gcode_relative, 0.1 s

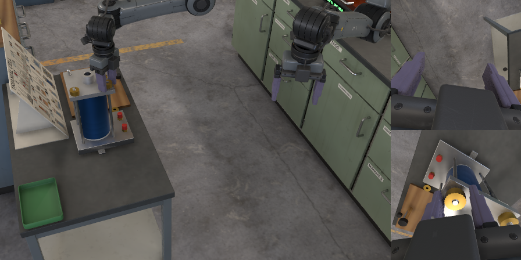R 228 -628 268, 0 -1 -100, 92 -39 0, 42. L 461 -55 467, 0 0 -100, 0 -100 0, 94. Base. Camera 1428 -233 1191, -74 -6 -67, -11 99 4

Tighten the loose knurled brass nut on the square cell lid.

T1 G91 G1 X-0.6 Y-0.4 Z-0.2 A-0.2 B0.1 C-3.7 S27.0
